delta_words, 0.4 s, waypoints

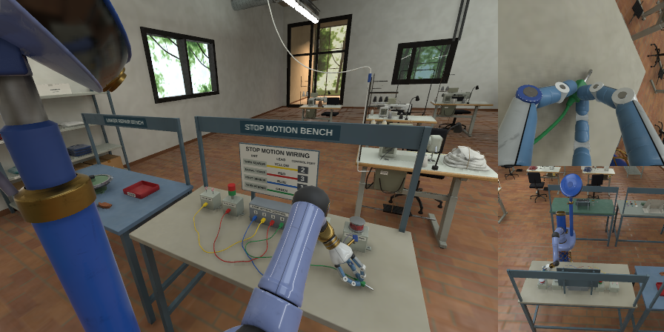R 378 717 608, 56 70 -44, -27 -35 -90, 6, tips 0 -14 145, 3 2 140, -13 9 145. Base. Camera 1604, -2 37 93, 100 5 0

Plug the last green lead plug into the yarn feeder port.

R left 1 up 18 away 4 tipnear 1 ccw 13 tipright 1 close 6t500514492i496497499m517482486 B500500500
